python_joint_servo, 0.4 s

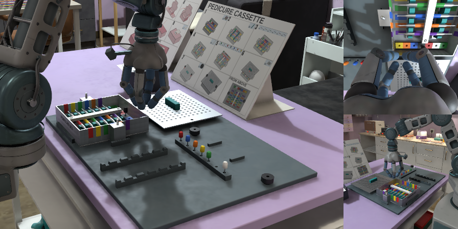R joints 55 -77 22 95 -2 65 -21, 516 17 92, -5 0 -100, 70 71 -3, 20, tips 0 -19 157, 18 0 157, 0 20 157, -19 0 158. Torso joints 553. Base. Camera -19 -1006 544, 48 79 -39, 86 -51 2
arm.servo_j([0.964, -1.346, 0.390, 1.661, -0.042, 1.132, -0.371])
arm.gripper.move(0.020)
arm.move_thumb(0.000, -0.019, 0.157)
arm.move_index(0.018, 0.000, 0.157)
arm.move_middle(0.000, 0.020, 0.157)
arm.move_ring(-0.019, 0.000, 0.158)
torso.move(0.553)
base.move(0.000, 0.000, 0.000)

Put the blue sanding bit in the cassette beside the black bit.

arm.servo_j([1.046, -1.207, 0.416, 1.624, -0.015, 1.124, -0.617])
arm.gripper.move(0.018)
arm.move_thumb(0.000, -0.017, 0.157)
arm.move_index(0.019, 0.000, 0.157)
arm.move_middle(0.000, 0.019, 0.157)
arm.move_ring(-0.018, 0.000, 0.158)
